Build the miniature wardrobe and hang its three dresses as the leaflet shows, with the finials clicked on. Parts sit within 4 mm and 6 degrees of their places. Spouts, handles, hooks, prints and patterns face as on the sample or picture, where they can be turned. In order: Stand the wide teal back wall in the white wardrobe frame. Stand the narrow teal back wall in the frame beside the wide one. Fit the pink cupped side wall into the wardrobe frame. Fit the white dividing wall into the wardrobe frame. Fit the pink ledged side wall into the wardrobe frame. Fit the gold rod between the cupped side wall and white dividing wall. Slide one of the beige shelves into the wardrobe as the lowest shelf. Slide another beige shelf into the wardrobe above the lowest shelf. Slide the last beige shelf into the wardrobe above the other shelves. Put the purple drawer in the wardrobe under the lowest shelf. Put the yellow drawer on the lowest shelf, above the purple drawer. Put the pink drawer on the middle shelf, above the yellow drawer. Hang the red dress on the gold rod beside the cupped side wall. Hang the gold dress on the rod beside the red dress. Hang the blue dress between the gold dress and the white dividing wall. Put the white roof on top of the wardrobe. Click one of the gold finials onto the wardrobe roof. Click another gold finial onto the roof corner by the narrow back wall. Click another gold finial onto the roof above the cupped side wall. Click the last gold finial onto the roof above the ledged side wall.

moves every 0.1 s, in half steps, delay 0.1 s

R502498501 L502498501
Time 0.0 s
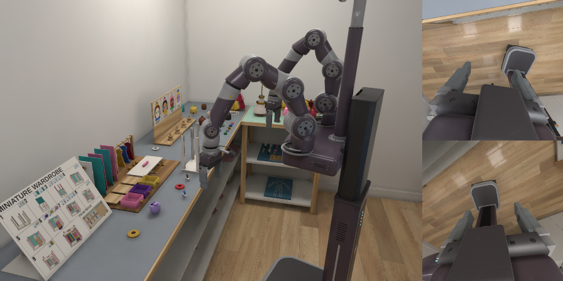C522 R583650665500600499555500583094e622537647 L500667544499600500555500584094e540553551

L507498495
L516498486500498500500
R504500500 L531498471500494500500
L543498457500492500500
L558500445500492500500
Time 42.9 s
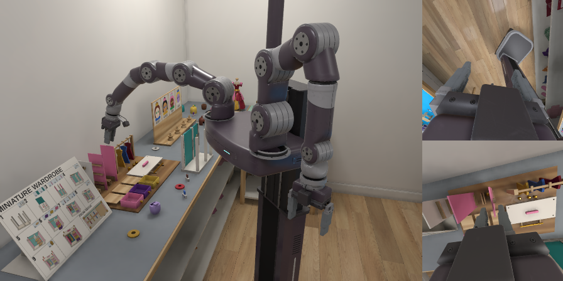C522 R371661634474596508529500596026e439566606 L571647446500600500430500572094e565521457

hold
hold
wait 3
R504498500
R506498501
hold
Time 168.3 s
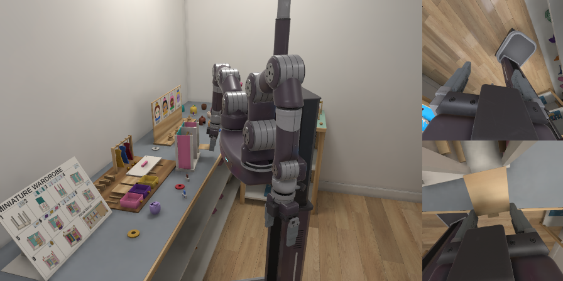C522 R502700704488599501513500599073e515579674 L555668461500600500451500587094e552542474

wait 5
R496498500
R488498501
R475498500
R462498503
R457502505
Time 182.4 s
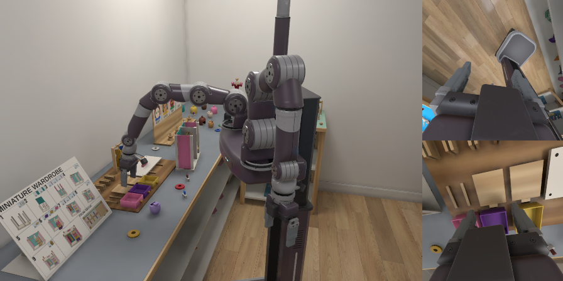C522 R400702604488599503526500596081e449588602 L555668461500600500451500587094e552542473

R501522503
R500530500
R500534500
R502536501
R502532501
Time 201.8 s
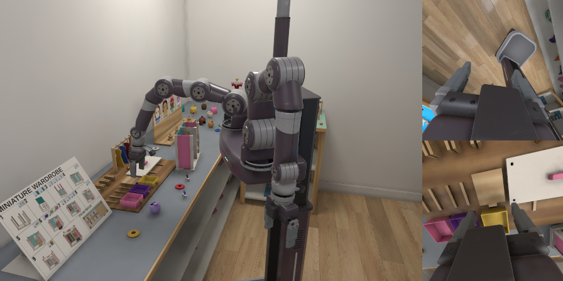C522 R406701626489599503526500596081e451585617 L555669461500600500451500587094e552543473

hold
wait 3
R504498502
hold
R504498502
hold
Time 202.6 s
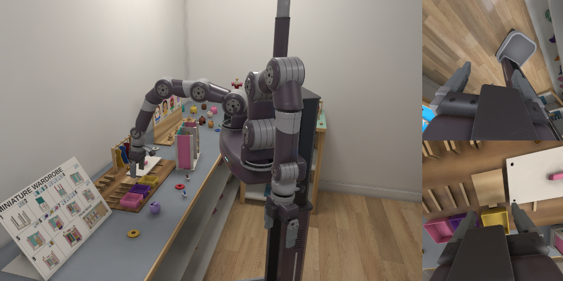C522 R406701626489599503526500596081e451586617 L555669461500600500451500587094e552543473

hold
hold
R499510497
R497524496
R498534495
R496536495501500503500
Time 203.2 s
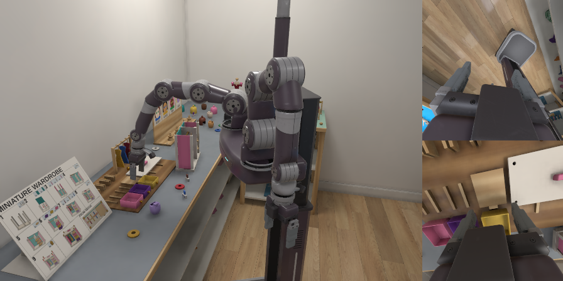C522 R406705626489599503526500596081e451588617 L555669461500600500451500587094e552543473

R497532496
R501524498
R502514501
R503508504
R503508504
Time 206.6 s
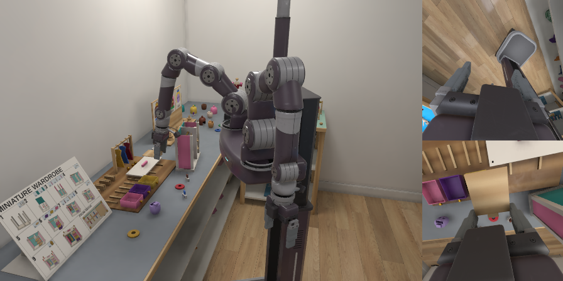C522 R439676630487599503525500597073e467554620 L555669461500600500451500587094e552543473

R588438517
R589440519499498497500
R592444523501498498500
R593450528501498498500
R594458536
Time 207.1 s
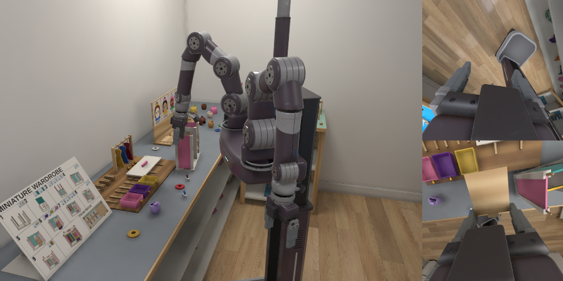C522 R462659635487599503523500597073e489537621 L555669461500600500451500587094e552543473

R592464544501498498500
R592476553501496498500
R590486561502496496500
R584498568502496496500
R577510576
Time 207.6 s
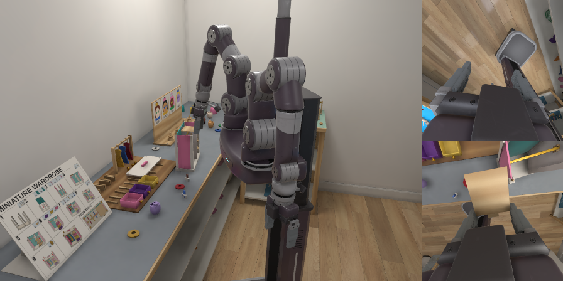C522 R486651649486599502520500598073e511530622 L555669461500600500451500587094e552543473

R569518583502496496500
R561526586
R550534589501496498500
R541540594501496498500
R528546593
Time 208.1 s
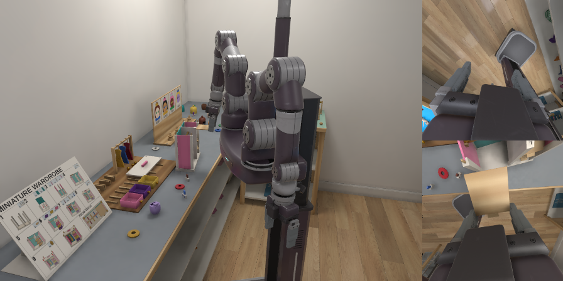C522 R503658672487599501516501599073e518537637 L555669461500600500451500587094e552543473

R515552593503498499500
R505554590503496499500
R499552585
R496546572503498499500
R496536555
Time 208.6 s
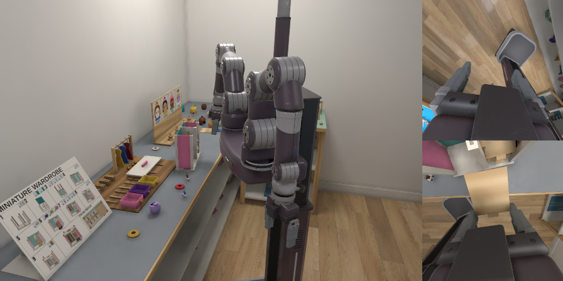C522 R505672696487599500514501599073e519553657 L555669461500600500451500587094e552543473

R498524538
R499514524
R498508512
R499504506
R499500502500498500500
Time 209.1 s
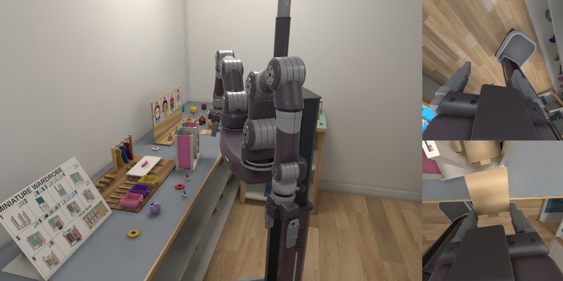C522 R505677703487599501513500599073e518561664 L555669461500600500451500587094e552543473

hold
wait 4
R497500496
hold
R496498498
hold
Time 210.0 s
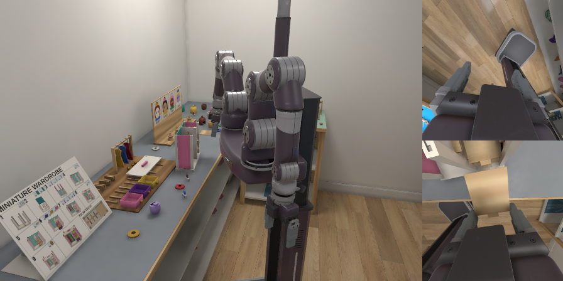C522 R505678704487599501512501599073e518562664 L555669461500600500451500587094e552543473

hold
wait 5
R494498499500498500500
R488500501502496501500
R488500501
R491500500
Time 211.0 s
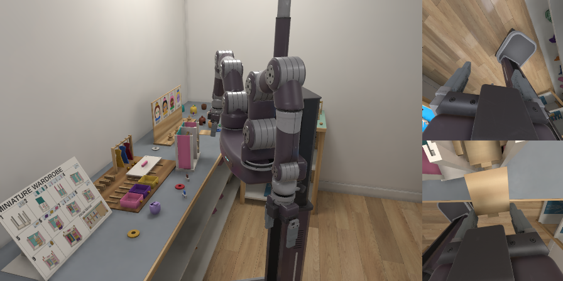C522 R503678704487599501511500599073e518562664 L555669461500600500451500587094e552543473

hold
hold
hold
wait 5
R488498501
R477498501
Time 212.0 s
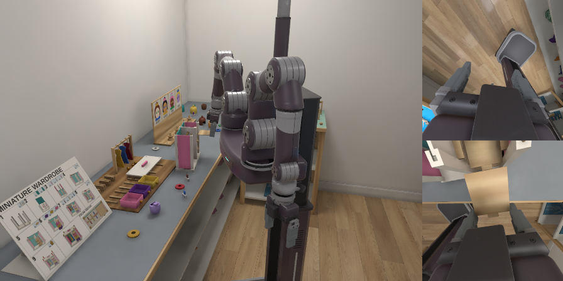C522 R502678704487599501511500599073e517562664 L555669461500600500451500587094e552543473

R466498500
R459498501
R458500503
R459500506
R460498504
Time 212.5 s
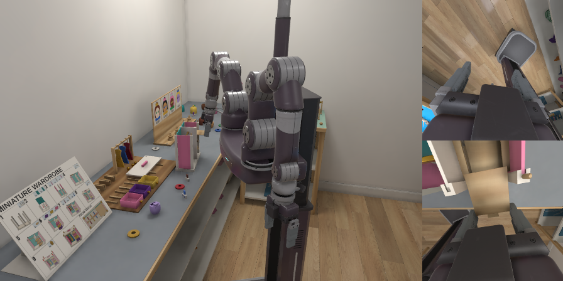C522 R493678705487599501511500599073e511564664 L555669461500600500451500587094e552543473

R465498502
R472500501
R481502501
R488500501
R494498499
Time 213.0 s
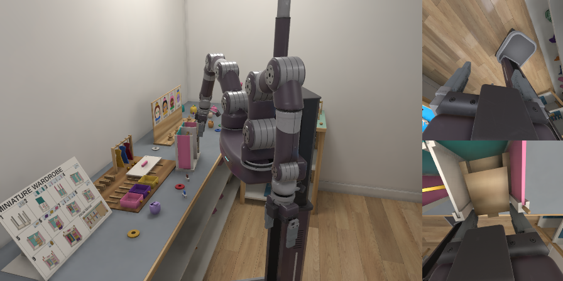C522 R485679706487599501511500599073e507566665 L555669461500600500451500587094e552543473

hold
hold
R500500500500500500510
hold
hold
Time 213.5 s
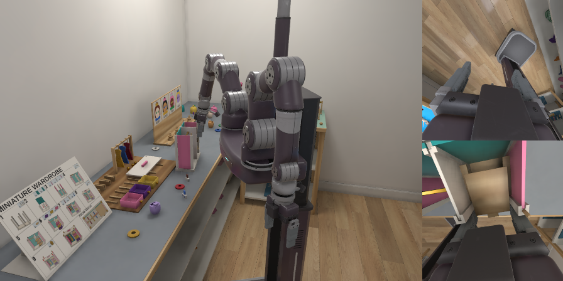C522 R484679706487599501511500599083e506566665 L555669461500600500451500587094e552543473

R499498497
R502498496
R511498497
R521498495
R518500496500500504500
R511500497500502509500
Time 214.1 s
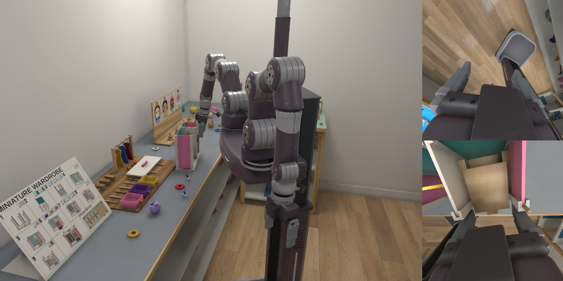C522 R487679706487599501511500599083e508565665 L555669461500600500451500587094e552543473

R506500497501502512500
R504500497501502512500
R503500499502502510500
R501500498501502507500
hold
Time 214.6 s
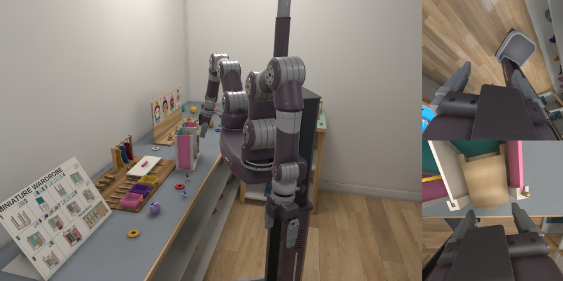C522 R489679706478597502512501599083e512566665 L555669461500600500451500587094e552543473

R501500498501500503500
hold
hold
hold
R498498499500500500460
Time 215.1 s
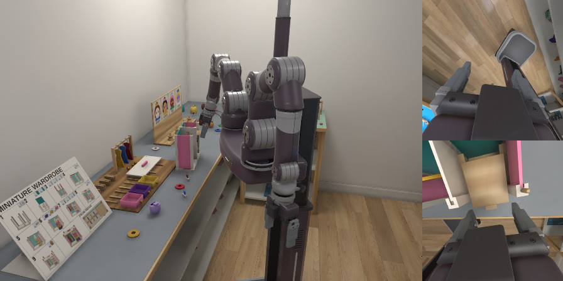C522 R489679706475597503513500599083e513566665 L555669461500600500451500587094e552543473

R498498499500500500460
R499498497500500500473
R499498497
R494498499
R487498500
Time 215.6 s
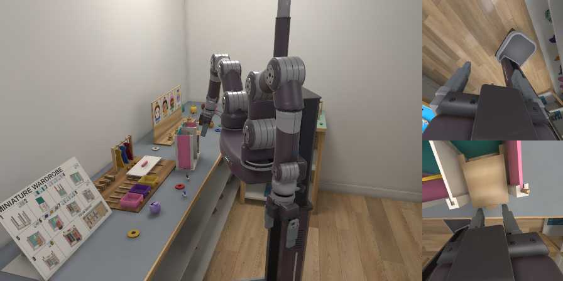C522 R489679706475597503513501599041e513566665 L555669461500600500451500587094e552543473

R479498501
R475498500
R477498501
R481498501
R487498500
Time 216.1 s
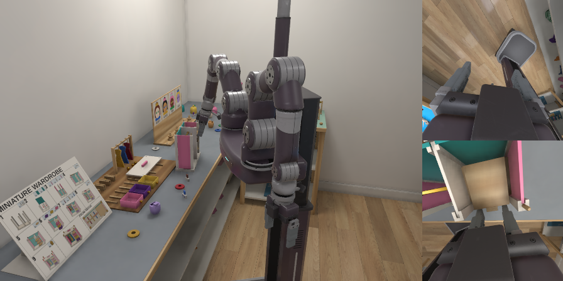C522 R484679706475597503513501599041e510567665 L555669461500600500451500587094e552543473

R491498500
R496498500
hold
hold
R511494497
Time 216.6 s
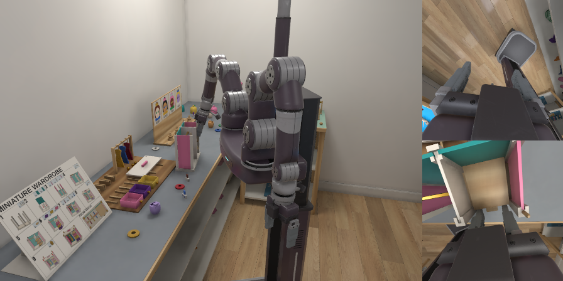C522 R482679706475597503513501599041e509567665 L555669461500600500451500587094e552543473

R528490494
R541486490
R549482485501500498500
R535486468500500496500
R512492452499502493500
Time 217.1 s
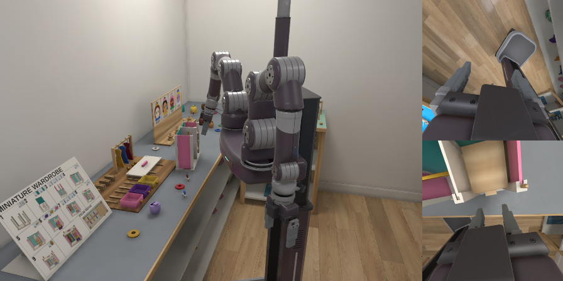C522 R491676704476597503513500599041e514563663 L555669461500600500451500587094e552543473

R494496429498502490500
R484496413498500487488
R480496399498502487500
R478496391496502487500
R478498391496502487500
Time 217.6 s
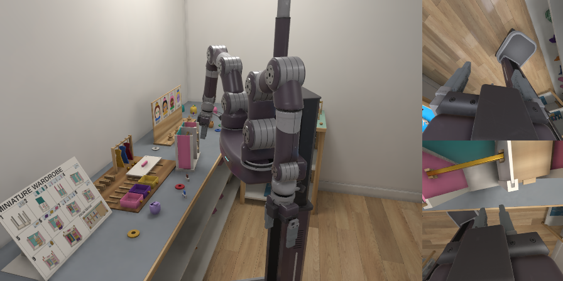C522 R489675682486599502515500599029e509555654 L555669461500600500451500587094e552543473

R476500390498502487500
R471502390497502489500
R468506393497504489500
R462510395497504492500
R456512398497504494500
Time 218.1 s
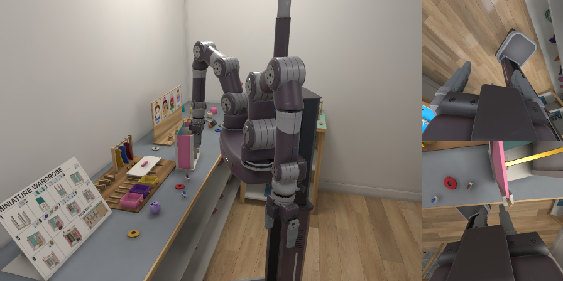C522 R482676652498600501517499598029e494549643 L555669461500600500451500587094e552543473

R451516400496504498500
R444520403497504501500
R440524408499504506500
R435528412501504512500
R431534417500504518500
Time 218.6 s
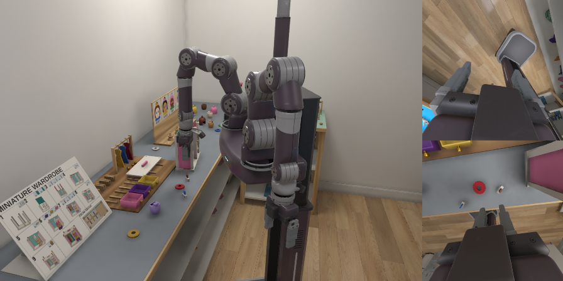C522 R468682626498600502521498598029e480554623 L555669461500600500451500587094e552543473

R423538422501504523500
R420542429504502527500
R418546432504502531500
R416548436505502534500
R419544440506502537500e508574450 Le501500498
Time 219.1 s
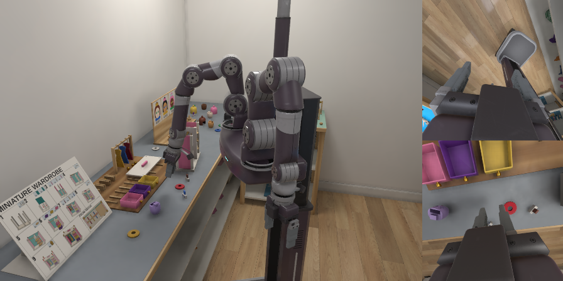C522 R449695606475597508524498597029e483570603 L555669461500600500451500587094e552543473

R432538449504502531500
R443530457502502526500e480550465 Le501500498
R459520470501500519500e478534473 Le502500496
R476514481501500512500e487524482 Le502500496
R487506491500500509500e490514488
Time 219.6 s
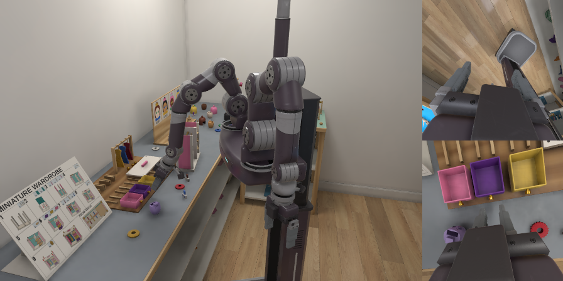C522 R434704595455588513526499597029e480585592 L555669461500600500451500587094e552543473

R491502495
R496502498
hold
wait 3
R501500503
R503500504
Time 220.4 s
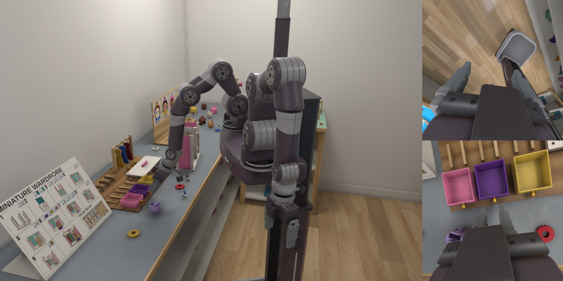C522 R432704594452587513526500597029e478587590 L555669461500600500451500587094e552543472

hold
hold
hold
R495510509502500501500
R488520514e476518503
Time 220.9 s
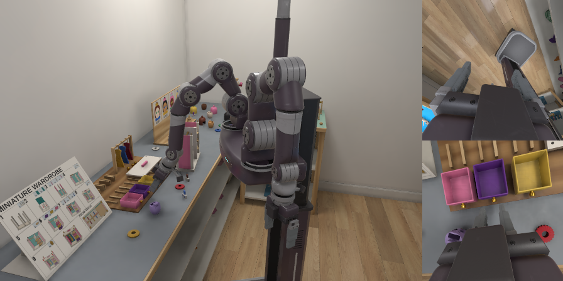C522 R432705594452587513526500597029e478587591 L555669461500600500451500587094e552543472

R484526514502500501500
R485530512
R486526509
R489518503
R495510502
